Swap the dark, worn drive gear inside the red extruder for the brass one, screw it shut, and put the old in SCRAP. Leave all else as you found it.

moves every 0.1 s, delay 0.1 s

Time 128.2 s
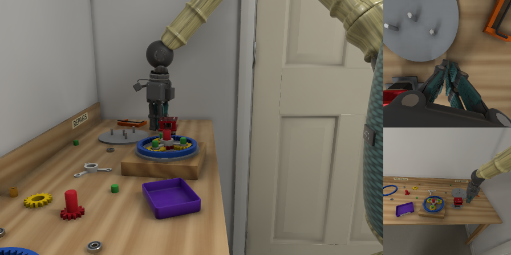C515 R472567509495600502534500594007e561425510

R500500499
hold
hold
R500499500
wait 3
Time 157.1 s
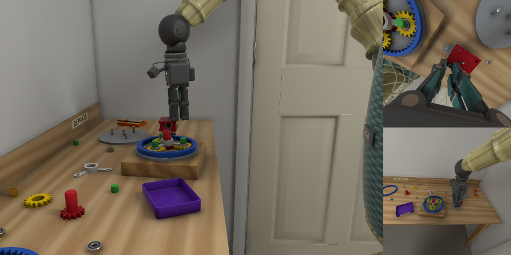C515 R491550477505600500489500599014e575415509

R497499492500560500500e490479455
R496499493500560500500
R494499495500560500500
R493500496500559500500e488487454
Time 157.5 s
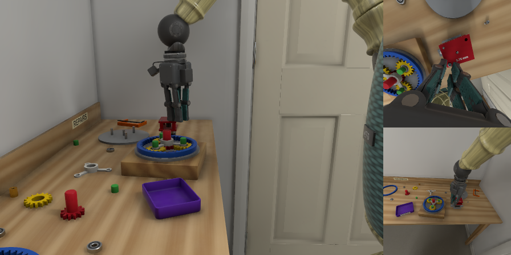C515 R490550474504600497572500570014e571406489

R492500497499559500500
R492500499499560500500
R493500501500560500500
R493500502501560500500e486496449
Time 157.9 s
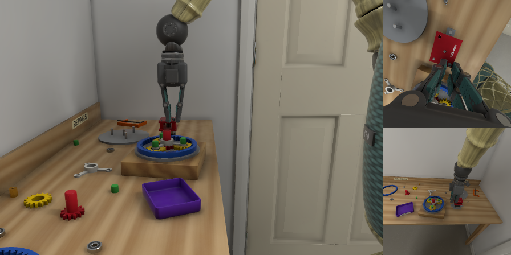C515 R486550473499600494599500488014e565401469

R494500504500559500500e486499451
R495500506500559500500e485503449
R496500507500559500500
R498499506500556500500
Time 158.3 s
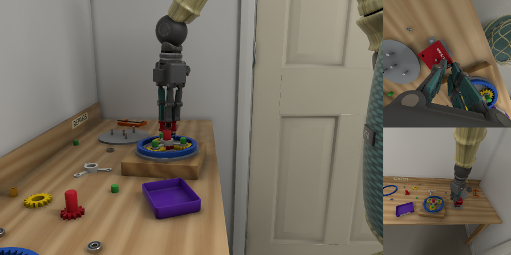C515 R483550475496600497543500410014e557402441

R499499504500535500500
R500500502501512500500
hold
hold
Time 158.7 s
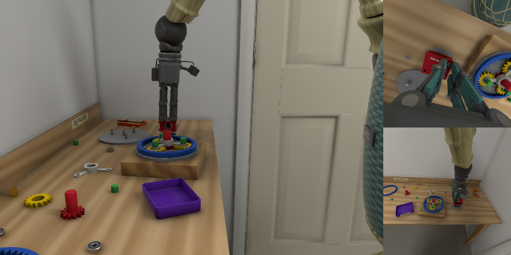C515 R483550477495600500501500400014e554404432

R500499499500500500500
hold
R500500499500495500486
R500500498500487500500
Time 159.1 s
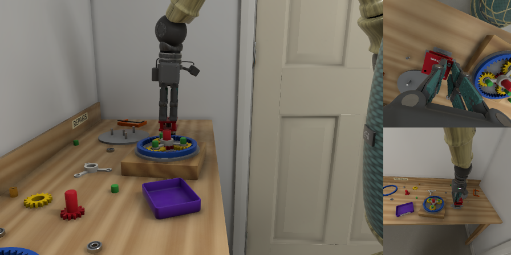C515 R483550477495600500501500400014e554404432

R501500496500473500500e509493528
R502499494500455500500
R504499493499444500500
R505499493499440500500
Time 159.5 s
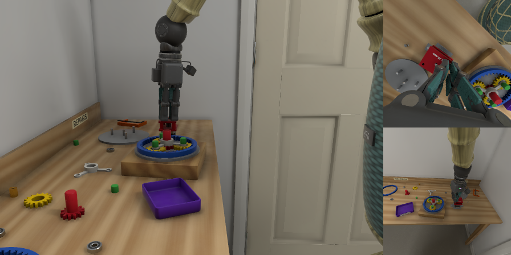C515 R483550475496600498550501414007e559401448

R506500494499440500500e517499556
R507500496499440500500e516502558
R508499498499440500500e515505557
R508499499499440499500e515508555
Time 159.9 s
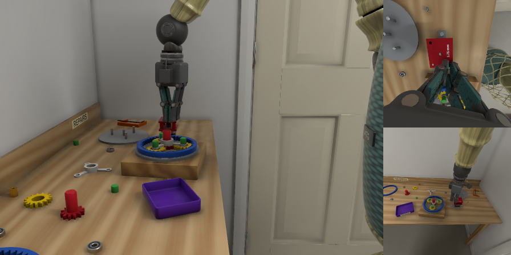C515 R486550473499600496599501486007e566401470

R508500501499441499500e514512553
R507500502499441499500e513515553
R507500504499440500500e512517552
R505500505499440500500e512520551
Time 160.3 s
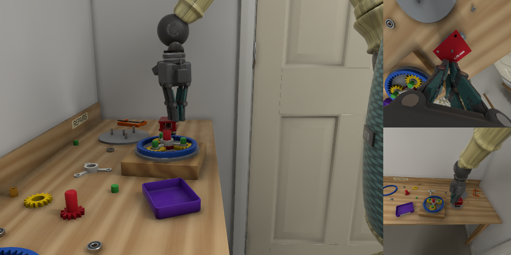C515 R489550474503600496581500559007e570405486

R504500506500440499500e510523549
R502500507500440499500e509525546
R501500507500440499500e508526543
R499500507500440500500e507527540
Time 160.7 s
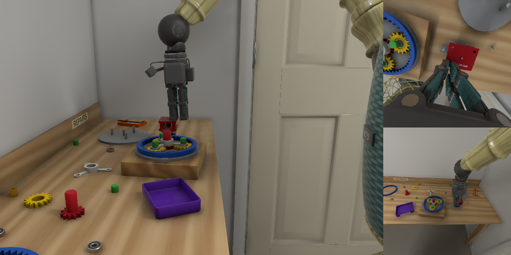C515 R491550477505600500504500600007e575414506

R497500506500440500500e506527537
R496500505500440500500e505527534
R496500503500454500500e504521524
R498500501500477500500
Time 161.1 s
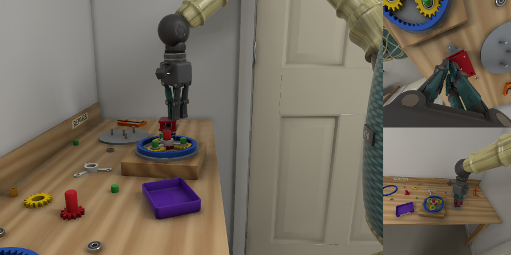C515 R489550480503600504418500558007e578427524

hold
hold
hold
hold
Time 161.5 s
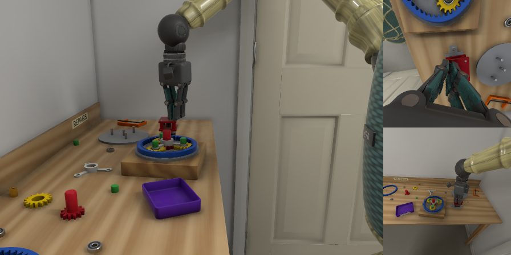C515 R489550480502600505412499548007e578428525

R503500498500517499510
R504500496500535499507
R505500494500548500500e496479476
R504499493500556500500e496477472
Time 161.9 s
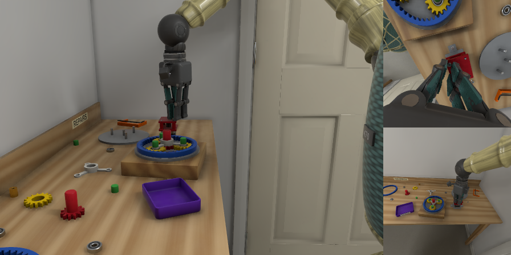C515 R490550480504600504427500568016e577424521

R503499493500559500500e494475466
R501499492500560500500e493475461
R499499491500560500500e492476458
R497499492500560500500e491477456
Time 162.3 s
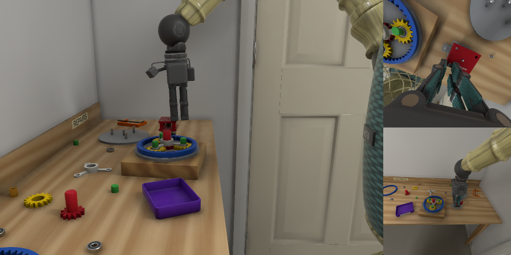C515 R491550477505600500504500600014e575414507

R496500494500560500500e490480455
R495500495500556500500e490483457
R496499496500535500500e494490472
R499499498500512500500e498496490
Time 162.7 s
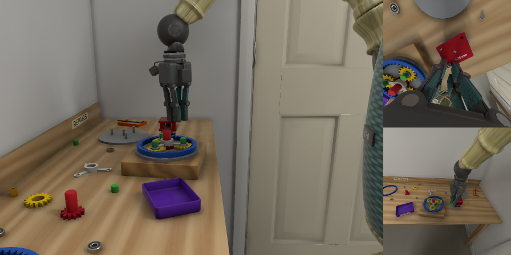C515 R489550474503600496580500560014e571406488

hold
hold
hold
hold
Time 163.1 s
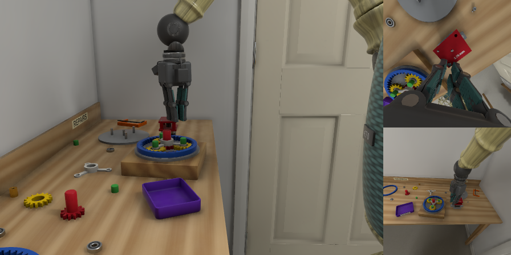C515 R489550474503600496586500551014e570405485

R500500500
hold
hold
R500500500500500500486
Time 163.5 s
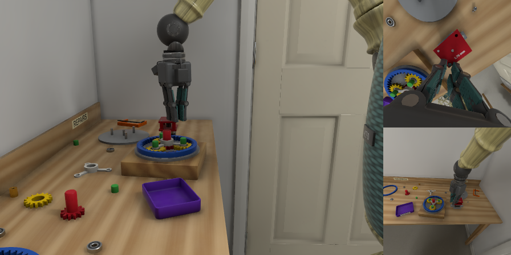C515 R489550473503600496586500552014e570405485

hold
hold
hold
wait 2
R502499501500480500500
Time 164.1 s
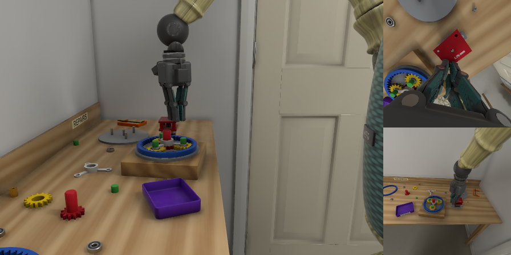C515 R489550474503600496586500552007e570405485

R503499503500460500500
R504498505499451500500e511515541
R503497505499450500500e511518543
R502497506500451501500e511519540
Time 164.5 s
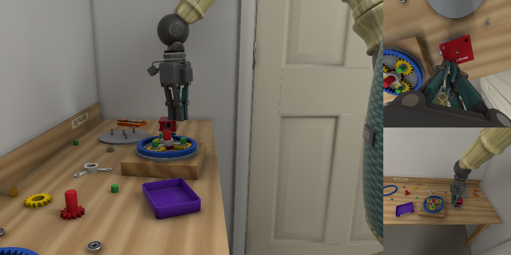C515 R490550475505600497553500585007e572408495

R500497506500451501500e510519537
R499497506500451501500e508521535
R498497505500455500500e507519530
R498497503500472501500
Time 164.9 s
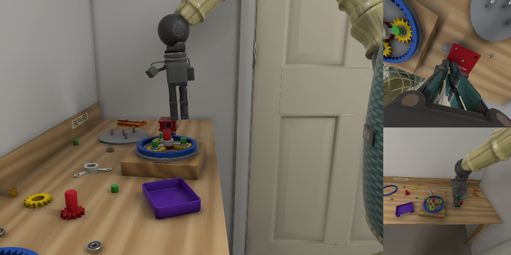C515 R491550478506600501483500599007e576417511

R499497500500490501500
hold
hold
R498497501500483501500
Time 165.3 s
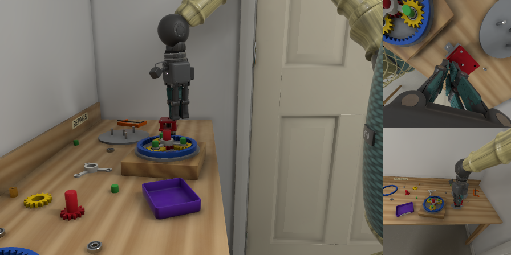C515 R490550479505600502458500591007e577420516

R497496503500465500500e505516521
R496496503499458500500
R496497503499460501500
R497497501500475501500
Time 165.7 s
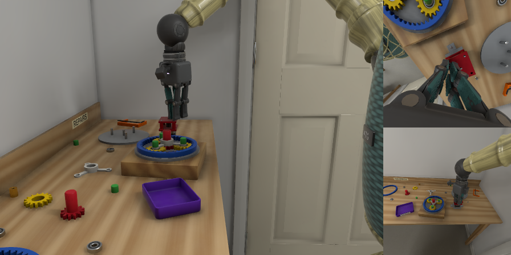C515 R489549480505600504426501567007e578426522

R499496499500491501500
R500498499
hold
hold
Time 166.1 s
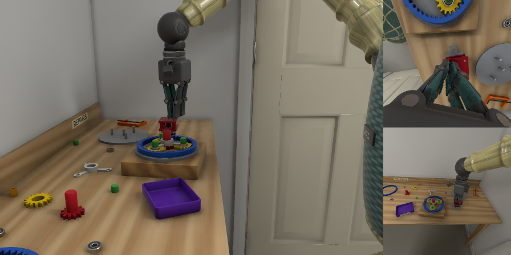C515 R489548480502600504412500548007e579428525

hold
R502494501500505500500
R505490504500513500500e508494499
R510492511500530500500e513489495
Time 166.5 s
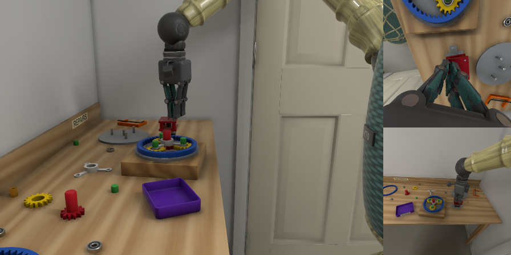C515 R489548481502600504414500551007e579427525

R516498518500547500500e515483490
R518499520500555499500e516480486
R518499520500556499500e515478483
R518500520500556500500e514478481
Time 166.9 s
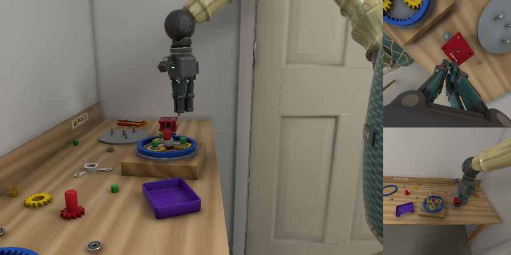C515 R495546487505600502459500591007e586421522

R518500520501556500500e512477479
R518503520500556499500
R516510519500552499500
R511524513500536500500
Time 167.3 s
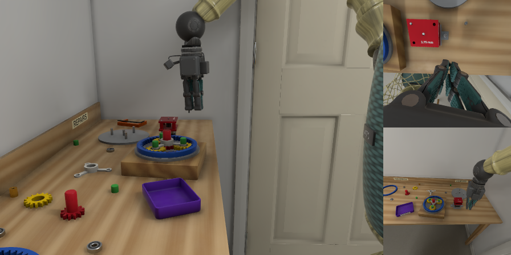C515 R503547497504600497549501587007e591410511

R506536506501518500500e478505494
R502537502501506500500
R500530501
R500519499500500500500
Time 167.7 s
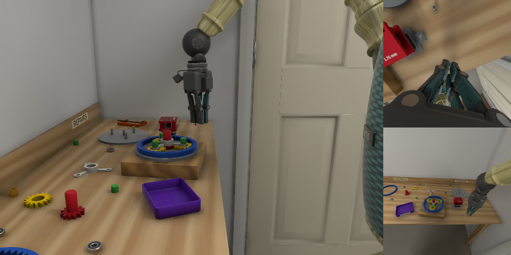C515 R506561500504600496570500572007e581413509

R500513499
hold
R500502500
hold
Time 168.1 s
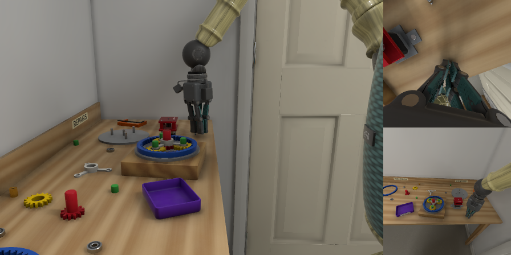C515 R506566500504600496570500572007e578414509

hold
hold
R500501500
R500502499
R500503499
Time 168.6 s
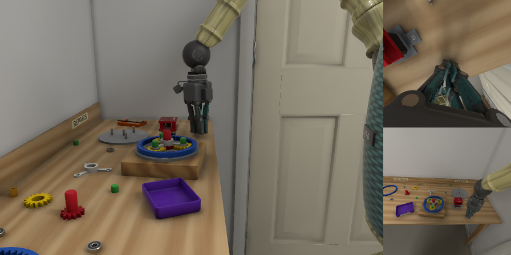C515 R506566500504600496570500572007e578414509

R500500500
hold
hold
hold
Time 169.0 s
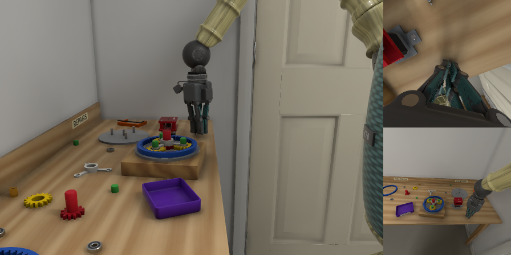C515 R506566500504600496570500572007e578414509

R500500499
hold
hold
R500499499
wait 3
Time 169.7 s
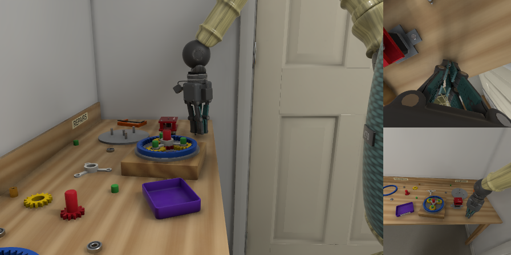C515 R506566500504600496570500572007e578414509

R500499500500500500512
hold
hold
hold
hold
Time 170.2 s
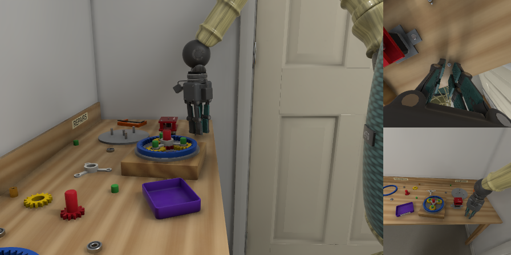C515 R506566500504600496570500572019e578414509

hold
R500490500500500500540
R500478500500500500540
R500463499500501501540
R497457496500503500527e527484493
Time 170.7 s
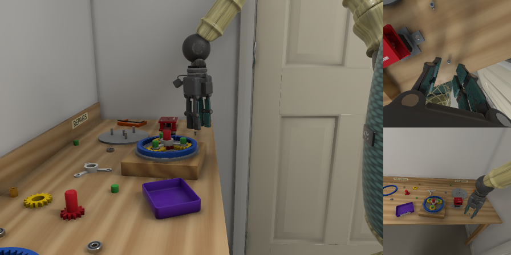C515 R506560500504600496570500572050e582412509

R485464488501515500500e507484479
R472478479502529501500e482484462
R463490473502537501500e464486449
R461496471502539501500e458490444
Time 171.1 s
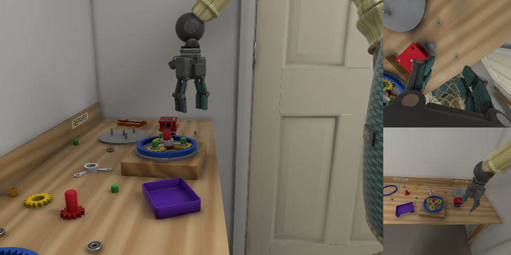C515 R497547494501600497588500548064e585405499

R465500474502536501500e461495448
R471502479501530501500
R482507487501520501500
R492512494500509500500
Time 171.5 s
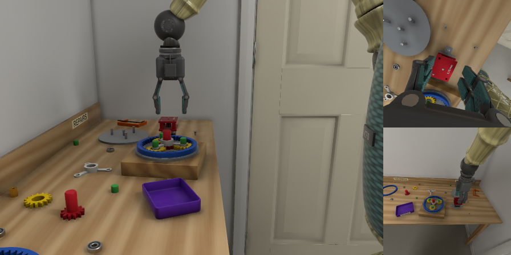C515 R484547484500600500600500501064e568402477

R498514498500503500500
R499511500
R500506500
hold
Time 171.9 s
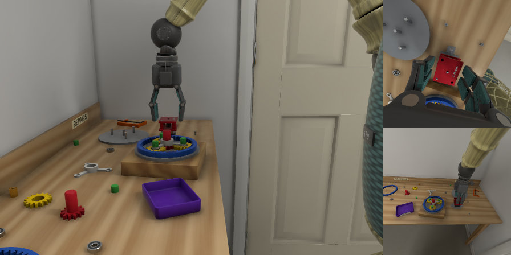C515 R482552483500600500600500496064e563404474

hold
hold
R500499499500500500460
R500499499500500500460
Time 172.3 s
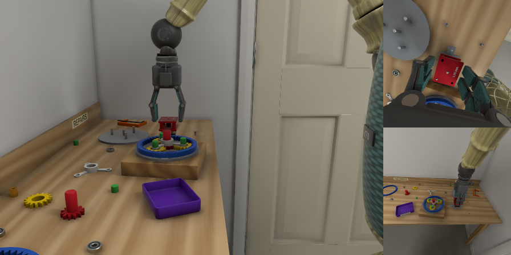C515 R482552483500600500600500496062e562405474

R500500500500500500460
R500500500500500500490
R500500500500500500490
R500500500500500500490
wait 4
R500496499
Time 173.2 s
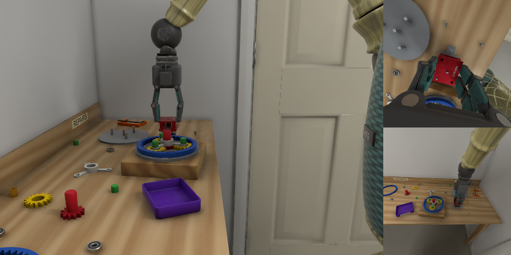C515 R482552483500600500600500496052e562405474

R500491500
R501486501
R502484506
R505489522e514498515
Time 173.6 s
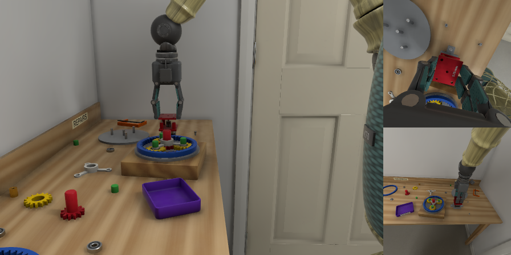C515 R482549483500600500600500496052e564403473

R508496538e514502526
R511500548e513504530
R512500550e513505529
R512499548
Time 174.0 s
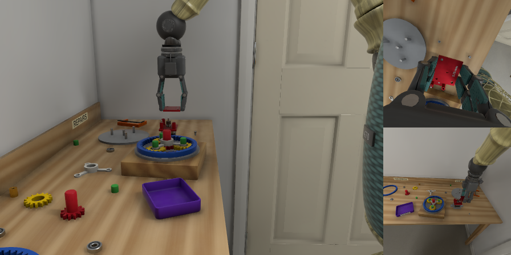C515 R486546497500600499600500496052e570404483

R511501548
R510506547
R510514541e504512526
R506527525
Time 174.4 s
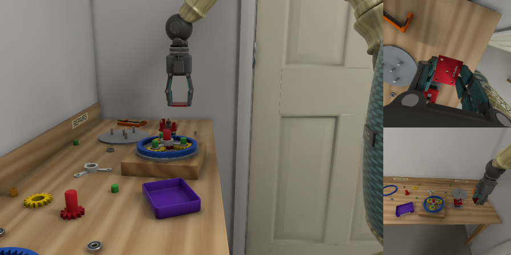C515 R490547518500600499600500496052e575407495

R502537510
R500538501
R500531498
R500521499
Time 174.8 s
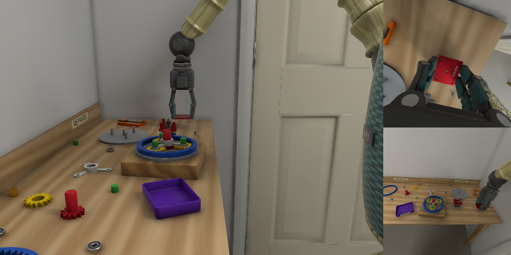C515 R492563525501600500600499496052e567415501

R500514499500500501500
R500510499
R500507499
R500503500
